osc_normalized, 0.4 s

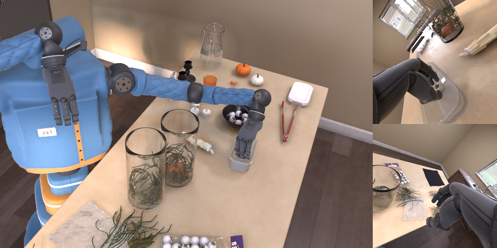R 430 27 374, 0 0 -100, 100 0 0, 40, tips 17 19 123, 26 76 125, 6 75 125, -15 76 121. L 426 644 39, 20 0 -98, -61 79 -12, 23, tips 17 -26 124, 25 -66 125, 6 -65 125, -14 -67 121. Camera 1324 -18 1087, -69 32 -65, 36 93 7

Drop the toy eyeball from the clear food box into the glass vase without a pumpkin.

[0.000, 0.000, 0.000, 0.000, 0.000, 0.000, 0.15, 0.000, 0.000, 0.000, 0.000, 0.000, 0.000, 0.000, 0.000, 0.000, 0.000, 0.000, 0.000, -0.002, -0.003, -0.094, 0.000, 0.000, 0.000, 0.85, 0.007, -0.046, -0.016, -0.004, 0.036, -0.013, 0.000, 0.023, -0.008, 0.006, 0.041, 0.000]
